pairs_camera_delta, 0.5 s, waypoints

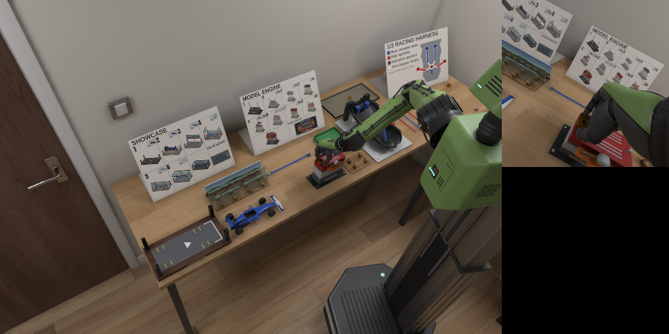R 307 -30 1713, -14 70 71, -55 -64 53, 15, tips 15 26 124, 16 68 125, 7 45 63, -10 42 56. Base. Camera 1447, 0 -64 -77

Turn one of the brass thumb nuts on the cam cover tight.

position x=-1 y=+2 z=-1 rotation rx=+10.2 ry=-21.1 rz=-37.4 grip=-6 thumb thumb_x=+0 thumb_y=+4 thumb_z=+0 index index_x=-1 index_y=-3 index_z=+0 middle middle_x=+0 middle_y=-1 middle_z=+12 ring ring_x=+0 ring_y=-2 ring_z=+10 | base forward=+0 left=+0 turn_left=+0.0
